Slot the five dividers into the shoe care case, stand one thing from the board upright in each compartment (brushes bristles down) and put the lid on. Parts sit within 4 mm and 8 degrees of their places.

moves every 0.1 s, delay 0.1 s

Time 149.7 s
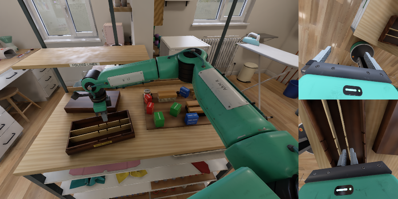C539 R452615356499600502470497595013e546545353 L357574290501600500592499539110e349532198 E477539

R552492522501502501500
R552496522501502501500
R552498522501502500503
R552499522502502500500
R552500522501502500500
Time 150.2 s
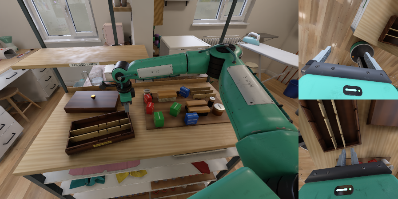C539 R478612368497600505474494596016e572543353 L357573290501600500592499539110e348532198 E477539

R552500523501502501500e545502492
R552499523501502501503
R551499523
R552499523500502500500
R551499524500502500500
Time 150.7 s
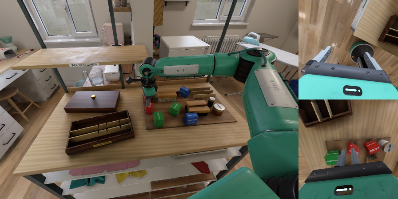C539 R505613381496600506477493597019e595545347 L357574290501600500592499539110e348532198 E477539

R551499524500502500500e532503486
R551499524500502500500
R551499524500502499503
R551499524499502499500
R551500524499502499500
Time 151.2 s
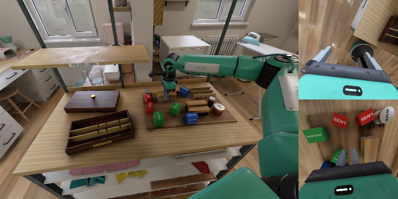C539 R531612394497600505481494598022e611548339 L357573290501600500592499539110e348532198 E477539

R551499525499502499500e517502489
R550499525499502499500
R550498525500502499500
R550499525500502499500
R551499525499502499500
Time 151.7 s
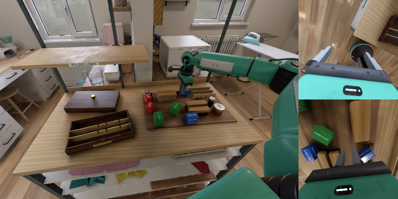C539 R557612407498600504484496599022e619550334 L357573290501600500592499539110e348532198 E477539

R551500525499502499500
R550499526499502499500e500501500
R549500525500502499500e497499503
R548502524500502499500
R545505522500502499500
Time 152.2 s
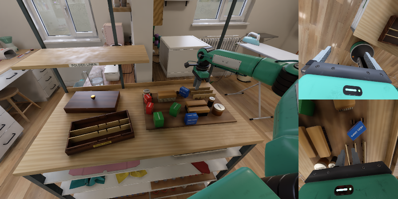C539 R584613420499600501488499599022e620551333 L357573290501600500592499539110e348532198 E477539

R538506519
R529509514500501499500
R520512510
R512513506500500499500
R505511502
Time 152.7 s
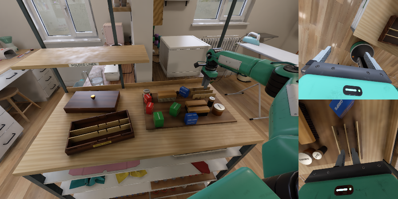C539 R597619427500600500489500599022e617554336 L357573290501600500592499539110e348532198 E477539

R501507499
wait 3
R500499499
hold
R499499499
hold
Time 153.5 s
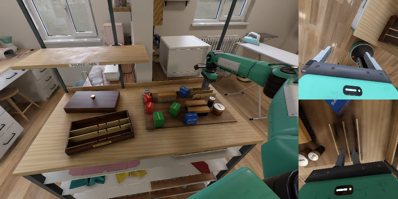C539 R598621427500600500489500599022e617555336 L357573290501600500592499539110e348532198 E477539

hold
hold
R499504498
R498510498
R498516498500501499500
R499519499
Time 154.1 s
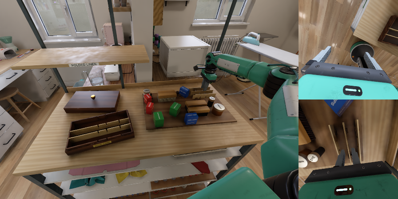C539 R597624427500600500489500599022e616556336 L357573290501600500592499539110e348532198 E477539

R499515499
R500510499
hold
hold
R500499498
